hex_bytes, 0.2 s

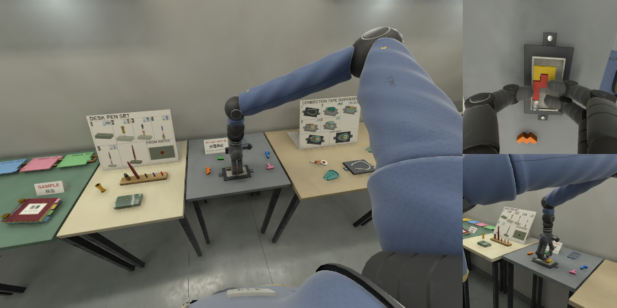R 19 638 566, 0 100 0, 17 0 -99, 19, tips 0 -22 159, 15 21 160, -15 18 161. Camera 1445, 0 68 73, 100 0 0

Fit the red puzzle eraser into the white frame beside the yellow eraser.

7FC800800800800800DF78008008008007EE80B800800800
